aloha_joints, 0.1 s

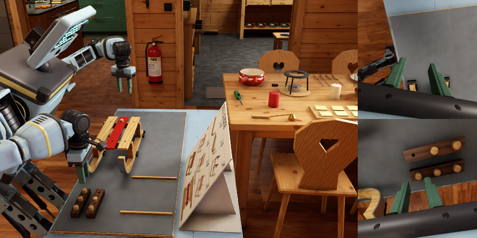R joints 137 77 -100 135 -83 91 -122, 361 -325 97, 0 1 -100, -1 -100 -1, 28. L joints 142 73 -93 128 106 -100 -54, 382 326 169, 0 -1 -100, 94 -34 0, 44. Torso joints 359. Base. Camera 746 -1314 777, -5 91 -42, 100 5 -1
[2.482, 1.273, -1.624, 2.228, 1.858, -1.741, -0.944, 0.40, 2.386, 1.351, -1.748, 2.360, -1.451, 1.589, -2.124, 0.26, 0.359, 0.000, 0.000, 0.000]

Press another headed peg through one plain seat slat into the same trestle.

[2.481, 1.273, -1.625, 2.229, 1.857, -1.741, -0.944, 0.40, 2.334, 1.361, -1.771, 2.366, -1.516, 1.549, -2.129, 0.26, 0.359, 0.000, 0.000, 0.000]
